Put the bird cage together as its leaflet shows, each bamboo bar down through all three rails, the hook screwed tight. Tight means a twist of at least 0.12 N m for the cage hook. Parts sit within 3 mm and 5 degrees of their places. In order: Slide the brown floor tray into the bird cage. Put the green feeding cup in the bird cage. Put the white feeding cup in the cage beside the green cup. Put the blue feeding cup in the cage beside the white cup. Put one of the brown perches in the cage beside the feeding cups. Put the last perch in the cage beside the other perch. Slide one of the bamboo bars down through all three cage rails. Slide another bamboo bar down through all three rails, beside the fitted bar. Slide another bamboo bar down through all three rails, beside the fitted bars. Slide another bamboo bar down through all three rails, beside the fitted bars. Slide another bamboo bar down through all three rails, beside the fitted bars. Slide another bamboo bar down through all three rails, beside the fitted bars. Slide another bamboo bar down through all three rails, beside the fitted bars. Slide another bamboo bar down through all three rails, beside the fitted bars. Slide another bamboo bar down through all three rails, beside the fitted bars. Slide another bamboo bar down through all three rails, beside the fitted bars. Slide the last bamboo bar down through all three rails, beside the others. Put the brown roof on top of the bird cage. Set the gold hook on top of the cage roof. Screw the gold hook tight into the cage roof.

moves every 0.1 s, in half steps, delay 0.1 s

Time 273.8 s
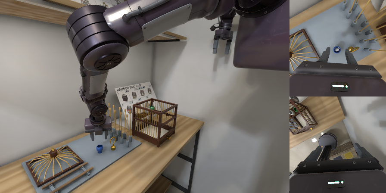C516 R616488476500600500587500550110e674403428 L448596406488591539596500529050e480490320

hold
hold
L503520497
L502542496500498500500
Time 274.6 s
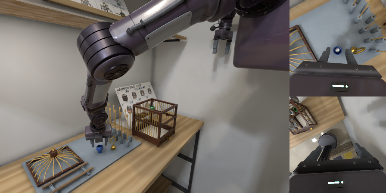C516 R616488476500600500587500550110e674403428 L448608406488591539595500530050e483497326

L502516499
hold
hold
L502498499500500500478
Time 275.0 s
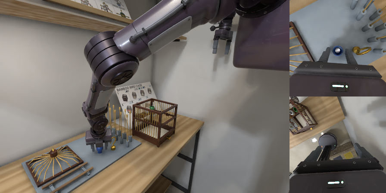C516 R616488476500600500587500550110e674403428 L448611406488591539595500530050e484498327

hold
hold
hold
hold
hold
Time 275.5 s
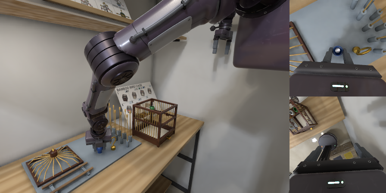C516 R616488476500600500587500550110e674403428 L448611406488591539595500530033e484498328

L502492499500500500494
L502474499
L502454499e483472485
L503438497
L503430497
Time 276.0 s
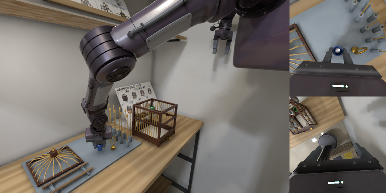C516 R616488476500600500587500550110e674403428 L448604406488591539595500530033e481493323

L502438499
L502452499
L503474500
L503492500
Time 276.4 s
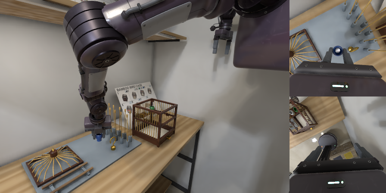C516 R616488476500600500587500550110e674403428 L448592406488591539595500530033e479487319

hold
hold
L517476499500494500500
L536452500499488498500
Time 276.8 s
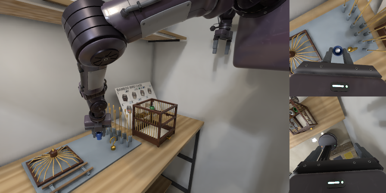C516 R616488476500600500587500550110e674403428 L449592406488591539595500530033e479487318

L551430503496484498500
L561418505496482498500
L567412510496480498500
L569416516497478497500
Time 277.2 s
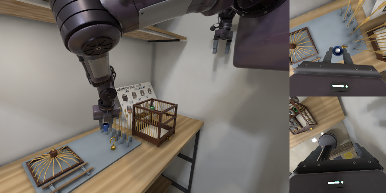C516 R616488476500600500587500550110e674403428 L460576407484592535591500543033e477481313

L571426530497476497500
L573438546495474497500e496520565
L573452562495474497500
L572466573496476498500
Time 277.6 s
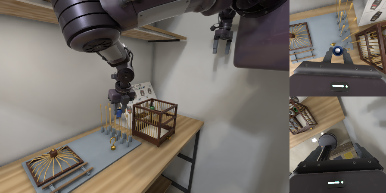C516 R616488476500600500587500550110e674403428 L476561415480593530581499559033e477484324

L571480582496478498500
L568488584496478498500e523512630
L566494585497478497500e525482634
L562496586497478497500e533472627
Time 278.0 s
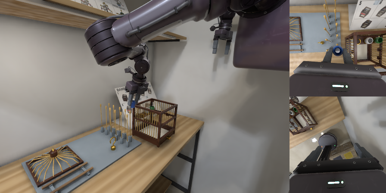C516 R616489477500600500587500550110e674403428 L490557433477595523570499572033e481487352

L557500580497480497500e546482614
L550502568497484500500e553494594
L536508548499488498500
L521512526
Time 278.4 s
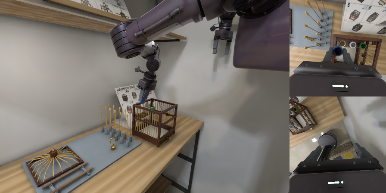C516 R617489477500600500587500550110e675403428 L502558451476595517559500581033e491485372

L508508509502498499500
hold
hold
L500498497500500500500
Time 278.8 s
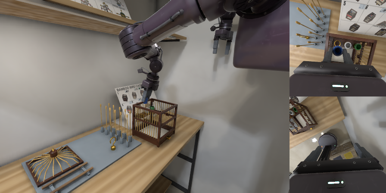C516 R616488476500600500587500550110e675403428 L504560453476596517557500582033e493485373

hold
hold
hold
hold
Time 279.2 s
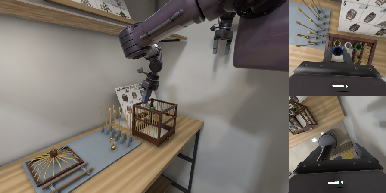C516 R616489477500600500587500550110e675403428 L504560454476596517557500582033e493485374

hold
hold
L494524499
L490548503
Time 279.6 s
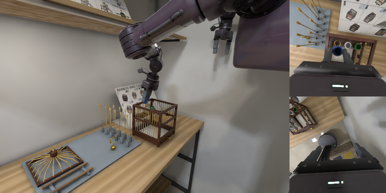C516 R616488476500600500587500550110e675403428 L503562454476596517557500582033e493486374

L487560503501500502500
L485558504
L488550502
L493538501
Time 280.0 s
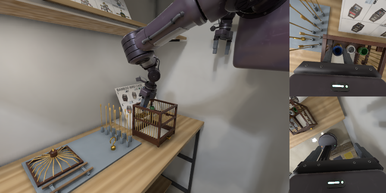C516 R616489477500600500587500550110e675403428 L501574455475595517557500582033e496490373

L496528498
L499516498
L497508500
L497506500
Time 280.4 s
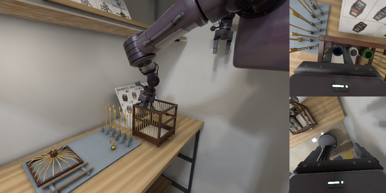C516 R616488476500600500587500550110e675403428 L500579456475595517557500582033e497492374

L496504501
L497502500
L497504497
L499506496
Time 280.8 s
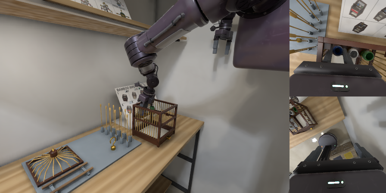C516 R616489477500600500587500550110e675403428 L499581456475595517557500582033e498492374

hold
hold
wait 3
L498498494
hold
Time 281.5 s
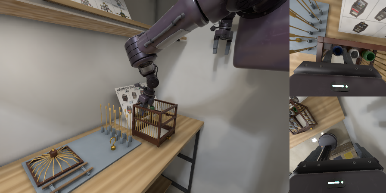C516 R616489477500600500587500550110e675403428 L499581456475595517557500582033e498492374

hold
L496500495500500500514
L496500495500500500506
hold
hold
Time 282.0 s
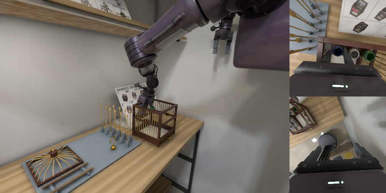C516 R617489477500600500587500550110e675403428 L499581456475595517557500582039e497492374

L499498496
hold
L502492496
L507468492e492486499
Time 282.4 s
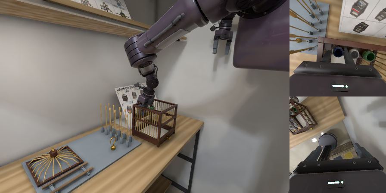C516 R616489477500600500587500550110e675403428 L499581456475595517557500582039e497492374

L512440486e483478498
L516422482e483476498
L517420476500500500487
L513434459497510500500
